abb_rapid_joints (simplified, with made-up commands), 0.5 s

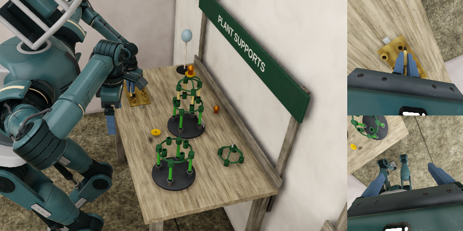R joints 133 55 -95 125 -53 100 -108, 300 -198 1061, 0 0 -100, 0 -100 0, 110. L joints 72 97 -106 120 74 -60 90, 269 437 712, 0 -1 -100, -89 46 -1, 9. Torso joints 298. Base. Camera 454 -1026 1740, 1 78 -63, 100 1 4
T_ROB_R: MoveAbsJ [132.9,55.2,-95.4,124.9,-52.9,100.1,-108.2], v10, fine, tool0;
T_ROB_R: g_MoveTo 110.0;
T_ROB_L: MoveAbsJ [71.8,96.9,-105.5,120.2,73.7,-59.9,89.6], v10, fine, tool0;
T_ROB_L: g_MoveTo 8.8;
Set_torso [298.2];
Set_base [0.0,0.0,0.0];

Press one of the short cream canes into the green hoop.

T_ROB_L: MoveAbsJ [77.4,95.8,-93.7,128.8,80.8,-76.3,96.3], v200, fine, tool0;
T_ROB_L: g_MoveTo 0.1;
Set_base [-0.1,0.1,0.0];
